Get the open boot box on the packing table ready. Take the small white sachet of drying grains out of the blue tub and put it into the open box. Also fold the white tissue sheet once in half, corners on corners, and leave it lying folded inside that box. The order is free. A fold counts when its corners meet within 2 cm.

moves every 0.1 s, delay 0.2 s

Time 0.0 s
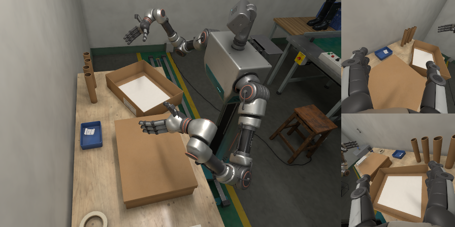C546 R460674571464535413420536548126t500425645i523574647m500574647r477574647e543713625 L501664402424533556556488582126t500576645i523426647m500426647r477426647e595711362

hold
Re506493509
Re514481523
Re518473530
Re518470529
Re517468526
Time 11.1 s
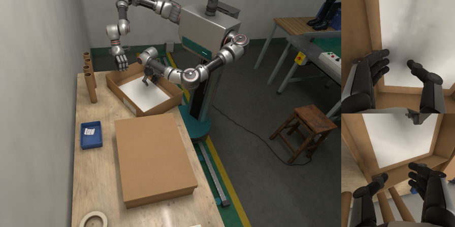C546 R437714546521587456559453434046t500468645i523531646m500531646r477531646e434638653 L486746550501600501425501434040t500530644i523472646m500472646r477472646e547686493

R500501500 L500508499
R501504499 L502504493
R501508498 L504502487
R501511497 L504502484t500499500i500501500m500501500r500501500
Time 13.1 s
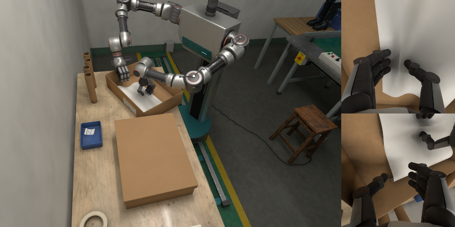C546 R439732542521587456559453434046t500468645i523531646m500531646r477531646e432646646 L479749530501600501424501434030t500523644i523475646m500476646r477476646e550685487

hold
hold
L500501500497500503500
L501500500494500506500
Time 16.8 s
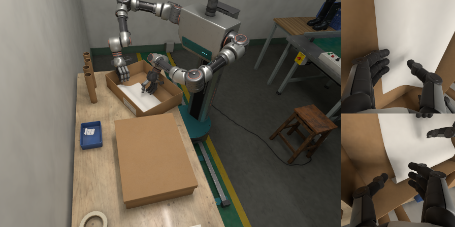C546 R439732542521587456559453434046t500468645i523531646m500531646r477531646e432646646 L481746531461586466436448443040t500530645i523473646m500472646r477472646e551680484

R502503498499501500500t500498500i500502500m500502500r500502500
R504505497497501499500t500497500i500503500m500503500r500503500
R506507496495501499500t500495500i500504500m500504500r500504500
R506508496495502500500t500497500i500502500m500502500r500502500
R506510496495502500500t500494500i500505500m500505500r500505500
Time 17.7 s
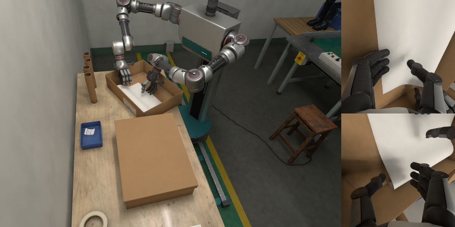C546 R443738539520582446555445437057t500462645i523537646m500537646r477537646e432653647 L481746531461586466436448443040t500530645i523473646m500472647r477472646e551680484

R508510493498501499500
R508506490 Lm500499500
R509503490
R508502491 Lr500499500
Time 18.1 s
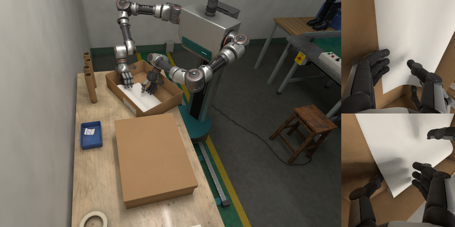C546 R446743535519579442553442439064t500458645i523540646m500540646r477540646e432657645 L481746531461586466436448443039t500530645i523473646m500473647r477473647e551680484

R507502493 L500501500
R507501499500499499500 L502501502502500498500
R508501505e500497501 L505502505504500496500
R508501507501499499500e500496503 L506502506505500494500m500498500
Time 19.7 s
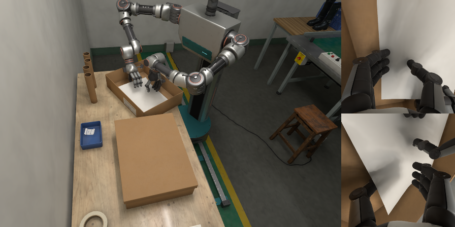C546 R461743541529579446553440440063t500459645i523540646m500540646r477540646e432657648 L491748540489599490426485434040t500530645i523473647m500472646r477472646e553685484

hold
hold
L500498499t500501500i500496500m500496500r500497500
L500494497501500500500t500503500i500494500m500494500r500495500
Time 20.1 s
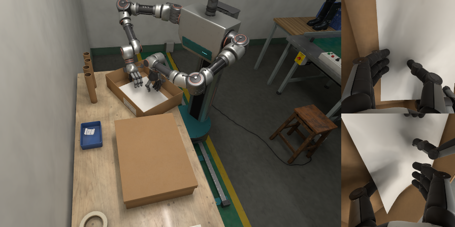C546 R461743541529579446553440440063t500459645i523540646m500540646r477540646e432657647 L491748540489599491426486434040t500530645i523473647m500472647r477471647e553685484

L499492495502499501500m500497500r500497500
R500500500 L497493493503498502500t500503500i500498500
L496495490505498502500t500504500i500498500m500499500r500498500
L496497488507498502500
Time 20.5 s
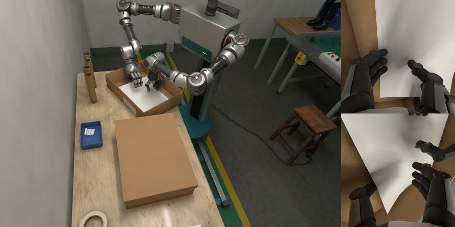C546 R461743541529579446553440440063t500459645i523540646m500540646r477540646e432657647 L490746539488599494427487433047t500532645i523468647m500467647r477468647e555684482

L496498486508497503500t500505500i500496500m500496500r500496500
L495499485508496503500t500503500i500498500m500498500r500498500
L495500485509496503500t500506500i500495500m500495500r500495500
L495500485509497503500t500503500i500498500m500498500r500498500
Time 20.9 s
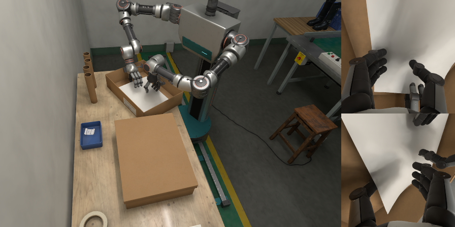C546 R461743541529579446553440440063t500459645i523540646m500540646r477540646e432657647 L488744532484599506431494428054t500536645i523465647m500465647r477465647e561686477

L495499485508497503500t500506500i500494500m500494500r500494500
L495500485508497503500t500502500i500498500m500498500r500498500
L495500485509497503500t500507500i500493500m500493500r500493500
L495500485509496503500t500503500i500498500m500498500r500498500
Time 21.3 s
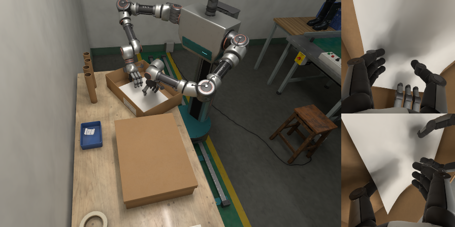C546 R461743541529579446553440440063t500459645i523540646m500540646r477540646e432657647 L485744526480596518435501424062t500541645i523461647m500461647r477461647e568689474

L496500485508496503500t500507500i500493500m500493500r500493500
L496501486507497503500t500502500i500498500m500498500r500498500
L496503488506498502500t500507500i500493500m500493500r500493500
L497504491506498502500
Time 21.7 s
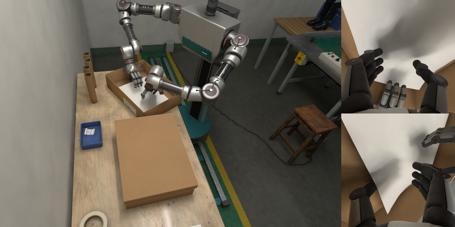C546 R461743541529579446553440440063t500459645i523540646m500540646r477540646e432657647 L483744520476593528438507422072t500545645i523456647m500456647r477456647e574693472

R501497499499500499500 L498507494504498502500r500496500
R503494497498500499500 L499509496502499501500
R504492496498500498500 L499509498
R505491496497500497500 L500509500
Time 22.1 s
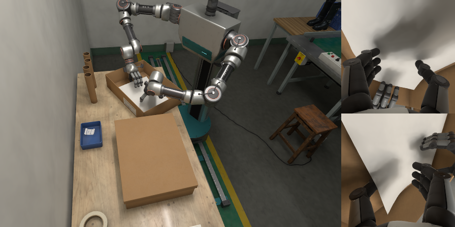C546 R462742541530578445552439441063t500459645i523540646m500540646r477540646e432657648 L482747517473590533440511421081t500550645i523451647m500451647r477451647e576696472

R505489495496500497500 L500506501
R505488494496500496500
R505487493496500495500
R505486493495500495500
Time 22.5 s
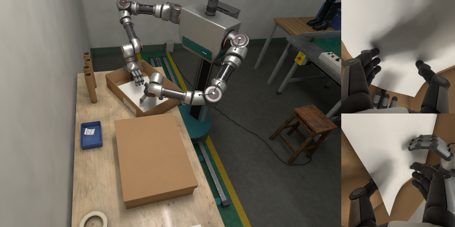C546 R464736538534573441549432445063t500459645i523540646m500540646r477540646e432656649 L482748517472590533440510421082t500550645i523451647m500451647r477451647e577697472

R506484492495500496500e500494501
R507483492496500496500
R508484491496500496500
R508484490495500495500 Lt500501501
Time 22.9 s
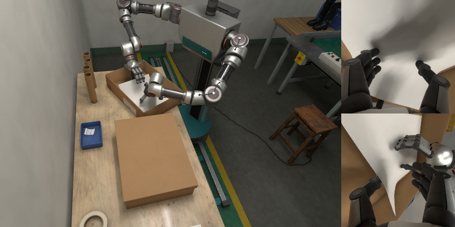C546 R467730535538567436545426449063t500459645i523540646m500540646r477540646e432654649 L482748517472590532440510421081t500550645i523451647m500451647r477451647e577696472

R508484490496500496500
R509485489497500497500
R511486488497500497500
R511488487497500497500 Li500500499
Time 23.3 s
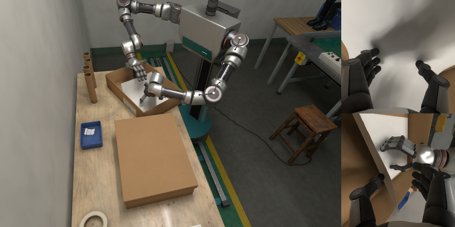C546 R471722531541561432540421454063t500459645i523540646m500540646r477540646e432653648 L482748517472590532440510421082t500551645i523451647m500451647r477451647e577696472

R510491488498500498500
R509493489
R505497494499500499500
R501499498 Li500500501
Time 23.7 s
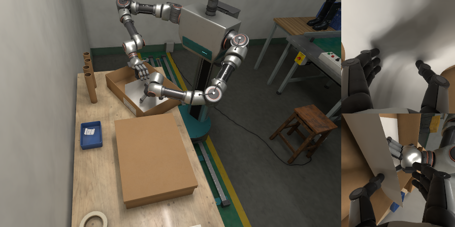C546 R476718525543558430538419456063t500459645i523540646m500540646r477540646e431654644 L482748517472590532440509421082t500550645i523451646m500451647r477451647e577696472

hold
hold
R499501499
Lt500501500
R499501499
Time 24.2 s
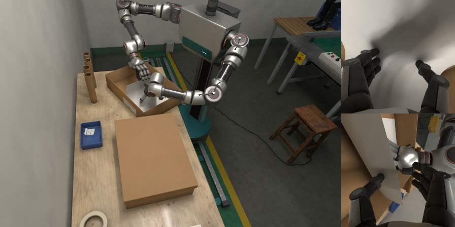C546 R476717525543557430538418457063t500459645i523540646m500540646r477540646e431654644 L482748517472590532440510421082t500550645i523451647m500451647r477451647e577696472

R499502499
hold
hold
R499500499
hold
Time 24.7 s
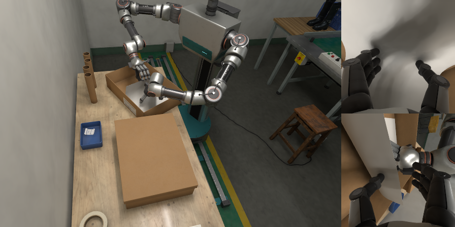C546 R476718525543557430538418457063t500459645i523540646m500540646r477540646e431655644 L482748517472590532440510421082t500551645i523451647m500451647r477451647e577696472

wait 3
L502497498
L505487496i500500499
L506477493
L508471492t500499500i500500499
L510467490i500500501
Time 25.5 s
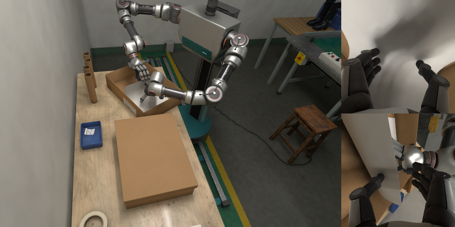C546 R476718524543557430538418457063t500459645i523540646m500540646r477540646e431655644 L484743515473590533440511421082t500551645i523451646m500451647r477451647e578694470

Rt500499500i500501500m500501500r500501500 L513466486i500500501
R503500496501500501500 L517465481
R508499491502500502500t500498500i500502500m500502500r500502500 L521465477
R511498488502500502500e499501484 L524467474499500500500
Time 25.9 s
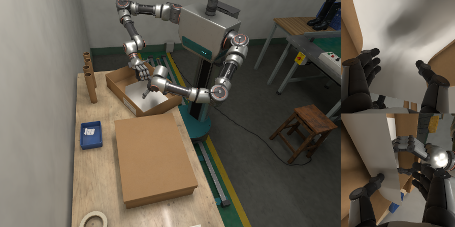C546 R476718524543557430538418457064t500459645i523540646m500540646r477540646e431655643 L489728509473590533440511421082t500551645i523451647m500451647r477451647e583687464

R513498486502500502500t500497500i500502500m500502500r500502500e500501481 L526470472497500500500
R515498484503500502500t500497500i500503500m500503500r500503500e500505478 L528475470495499500500
R517499482503500502500 L529480468492499500500
R519501480502500502500t500496500i500504500m500504500r500504500 L531485466488498500500
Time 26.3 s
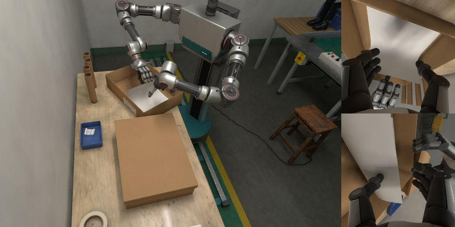C546 R482717518541561433541421453068t500456645i523542646m500542646r477542646e431656635 L501714496472592528441507420082t500551645i523451647m500451647r477451647e595679457

R519502479501499501500t500497500i500502500m500502500r500502500 L532488465485497500500
R519507481501498500500t500496500i500504500m500504500r500504500 L533492465483497500500
R518510482501498500500i500502500m500502500r500502500 L533493465482498500500e536481495
R515514484501495500500t500497500i500503500m500503500r500503500 L533493465482498501500e538481497
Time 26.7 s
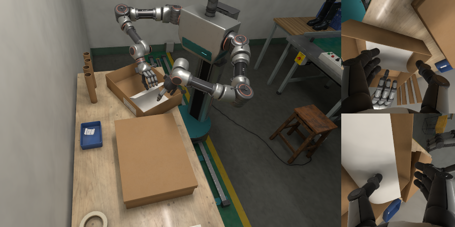C546 R491719508542564436543424452075t500453645i523546646m500546646r477546646e432660622 L516709478469595503444485418082t500551645i523451647m500451647r477451647e609672453

R514518486502491500500 L533494464483497501500
R512519489503487501500t500497500i500503500m500503500r500503500 L533495465483497500500
R509518491503484502500i500502500m500502500r500502500 L531494467483497500500
R507516495504481503500i500502500m500502500r500502500 L529494469485497500500
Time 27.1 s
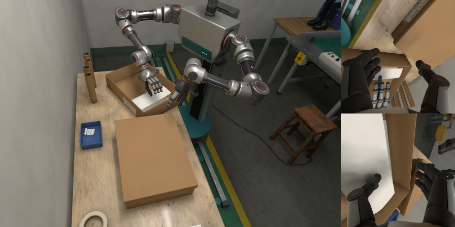C546 R497726502549566443549425456080t500451645i523548646m500548646r477548646e435655608 L529706463468593480447465423082t500551645i523451647m500451647r477451647e626665452

R508514499504477503500t500498500 L525495474487498500500
R507512503504474503500t500498500i500502500m500502500r500502500 L513497485492499500500
R506510504503473504500t500498500
R505509503503473504500t500498500i500502500 L500500499
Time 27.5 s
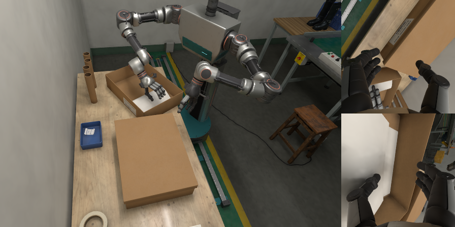C546 R500732502562571466565429471083t500449645i523550646m500550646r477550646e439662598 L539704452468587463450451429082t500551645i523451647m500451647r477451647e637663454

R505509503503472504500t500498500i500502500m500502500r500502500e518510471
R505509504503472504500e520505470
R504508504502472504500e522504469
R503507504501472504500e523504470
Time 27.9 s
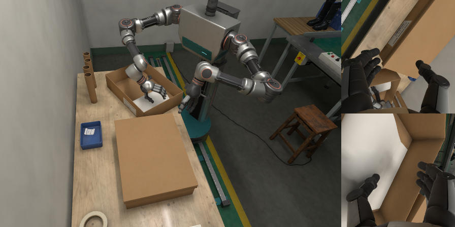C546 R502736504566575496575434499087t500447645i523552647m500552647r477552647e446667586 L539704452468587462450451429082t500551645i523451647m500451647r477451647e638663454

R503505503500472504500e524503472
R503503502500473503500e525501473
R503502502499473503500
R502502501499473503500
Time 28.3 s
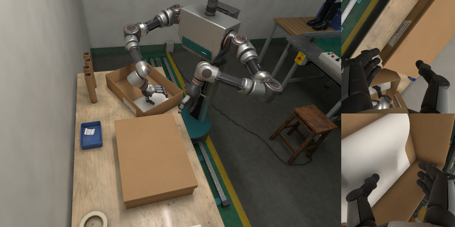C546 R504738506557578526570437534087t500447645i523552647m500552647r477552647e456669574 L539704452468587462450451429082t500551645i523451647m500451647r477451647e637663454

R501503501499474503500
R501503501499476503500
R500502500499479502500e520497485
R500501500499488501500
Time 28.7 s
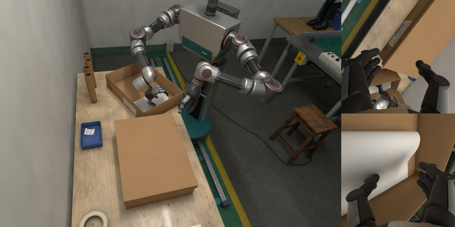C546 R504739507541580544554440559088t500447645i523552647m500552647r477552647e467670564 L539704452468587462450451429082t500551645i523451647m500451647r477451647e637663454

R500500500500496501500
hold
hold
hold
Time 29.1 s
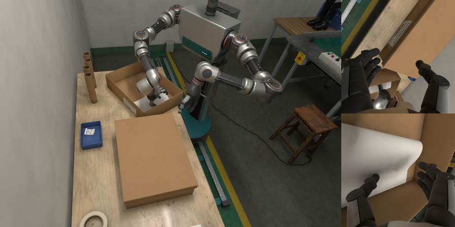C546 R504740507537581546550441563088t500447645i523552647m500552647r477552647e470669562 L539704452468587462450451429082t500551645i523451647m500451647r477451647e637663454

hold
R501500500
R501500501
hold
hold
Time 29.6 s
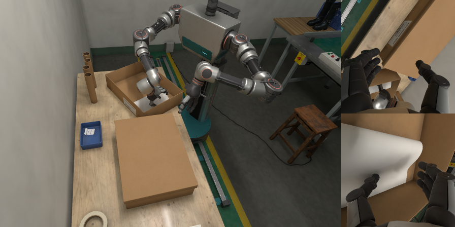C546 R504740507537581546550441563088t500447645i523552647m500552647r477552647e470669562 L539704452468587462450451429082t500551645i523451647m500451647r477451647e637663454

hold
R502500498498501499500t500499500i500501500m500501500r500501500
R504500496497502498500t500498500i500502500m500502500r500502500
R506501496497503498500t500497500
R506502496497503498500i500502500m500502500r500502500
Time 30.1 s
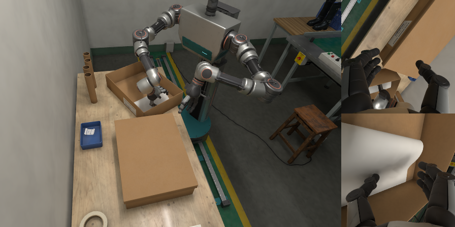C546 R505739506538581544550442564089t500446645i523553647m500553647r477553647e469669562 L539704452468587463450451429082t500551645i523451647m500451647r477451647e637663454

R506501496497502498500t500497500i500503500m500503500r500503500
R507501496497502498500i500502500m500502500r500502500
R506501497497502498500t500497500i500503500m500503500r500503500
R505501497498502498500
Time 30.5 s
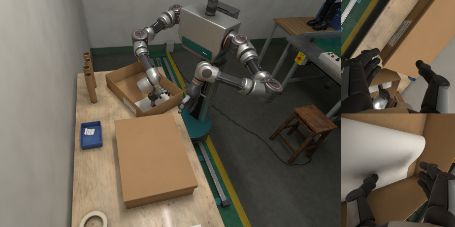C546 R508740504542582539551443565094t500444645i523555647m500555647r477555647e468670563 L539704452468587462450451429082t500551645i523451647m500451647r477451647e637663454

Ri500501500m500501500r500501500
hold
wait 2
R499501501499495500500t500499500i500501500m500501500r500501500
R497501503498490500500t500498500i500502500m500502500r500502500
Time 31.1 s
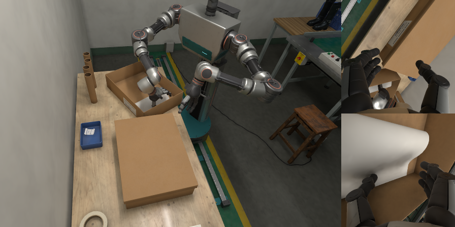C546 R509740504544582536551444565097t500442645i523557647m500557647r477557647e467671564 L539704452468587462450451429082t500551645i523451647m500451647r477451647e637663454

R496501503498488500500e505497495
R496502503498487500500t500497500i500502500m500502500r500502500
R496502503498485500500
R495502504498485500500i500502500m500502500r500502500
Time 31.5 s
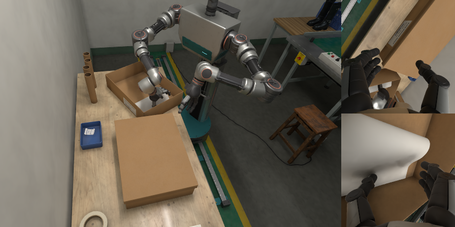C546 R508741505539583540541445573100t500440645i523558647m500558647r477558647e469670562 L539704452468587462450451429082t500551645i523451647m500451647r477451647e637663454

R495502504498485500500t500498500
R495502503498485500500t500497500i500503500m500503500r500503500
R495503503498485500500
R495503502499486500500t500495499e506497495
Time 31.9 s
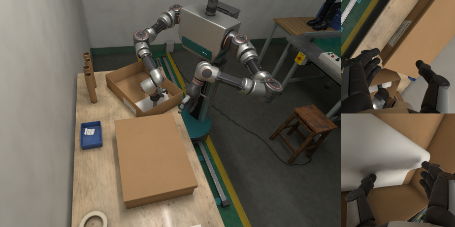C546 R505741506529585545523448582103t500439645i523560647m500560647r477560647e471670561 L539704452468587462450451429082t500551645i523451647m500451647r477451647e637663454

R495503502499487500500
R496504502498489501500t500494499
R497506503495490502500
R497507505491492503500t500493499
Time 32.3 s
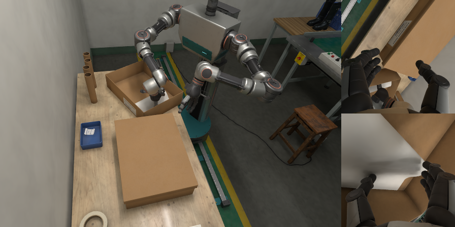C546 R503742507517587547504452588105t500439645i523562647m500562647r477562647e471669560 L539704452468587462450451429082t500551645i523451647m500451647r477451647e637663454

R498509506488493503500
R498509506488494503500t500492499
R499510505488496502500t500492498
R499510504487497502500
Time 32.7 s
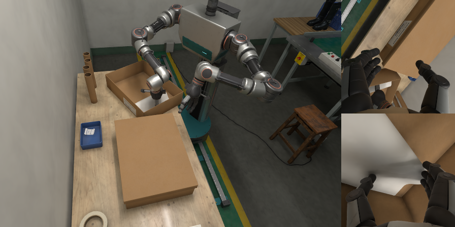C546 R502744510508594532496468595106t500438645i523562647m500562647r477562647e463667567 L539704452468587462450451429082t500551645i523451647m500451647r477451647e638663454

R499510504487497502500t500493498
R499510504488498502500e485499515
R500509503489499502500
R500507502490499502500
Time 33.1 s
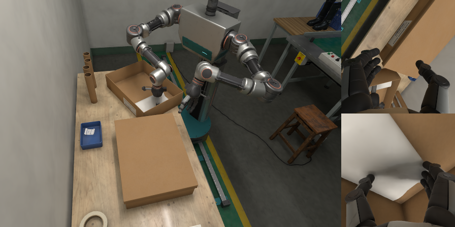C546 R501747511503599514492486599110t500434644i523562647m500562647r477562647e456667574 L539704452468587462450451429082t500551645i523451647m500451647r477451647e638663454

R501505501493500501500
R501503501495501500500t500500501i500499500m500501500r500502500
R499499501493503500500t500502501i500499500
R498495501490505499500i500501500m500502500r500502500
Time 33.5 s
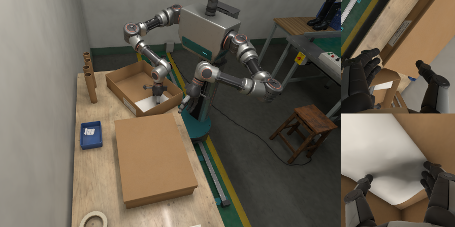C546 R501750511500600500491500600113t500431644i523564646m500562647r477562647e452668578 L539704452468587463450451429082t500551645i523451647m500451647r477451647e638663454

R496492502487507499500m500502500r500502500
R495490502485508499500i500502501m500503500r500502500
R495490502486509499500m500502500
R495492502488511500500t500499500i500501500
